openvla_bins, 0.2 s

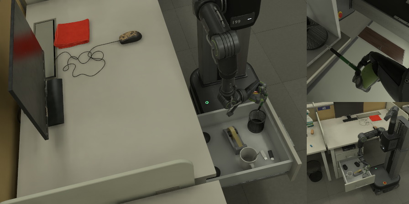R 519 -29 1566, 95 29 -4, 26 -75 62, 2, tips 19 36 97, 22 58 96, 7 50 63, -12 47 56, -26 45 52. Camera 1542, -13 -59 -79

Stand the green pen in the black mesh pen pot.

131 138 135 135 131 127 0 128 128 128 128 128 128 128 128 128 128 128 128 128 128 128
